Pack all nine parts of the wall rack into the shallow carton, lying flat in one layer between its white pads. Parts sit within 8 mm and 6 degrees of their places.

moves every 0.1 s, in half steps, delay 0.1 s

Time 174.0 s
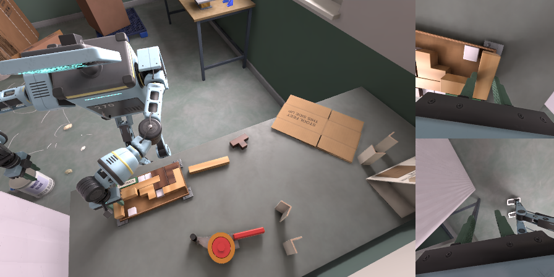C556 R275710349500600499480501598044e222647405 L382718312500600501407500464034e427666375

hold
L502500500
L504502501
L508504503
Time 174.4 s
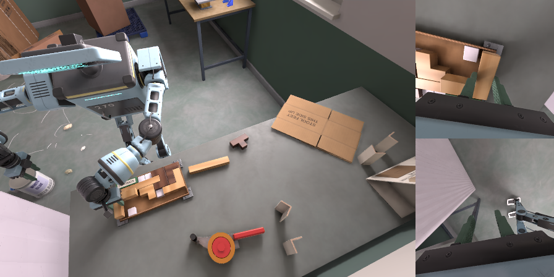C556 R275710349500600499480501598044e222647405 L382718312499600501407500464034e427666375

L510506504
L510506504
L504508503
L500510500
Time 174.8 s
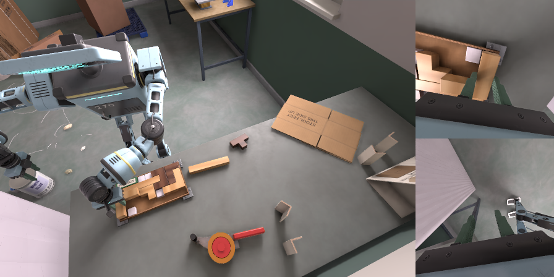C556 R275709349500600499480501598044e222647405 L384719312499600501407500464034e429667375

L500510500
L502510500
L502514500
L500516500
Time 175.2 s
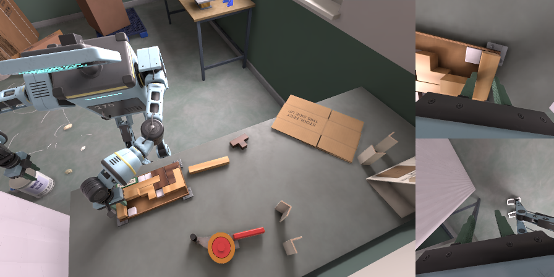C556 R275710349500600499480501598044e222647405 L384721313500600501407500464035e429668375

L500516500
L500514500
L502512500
L502512500
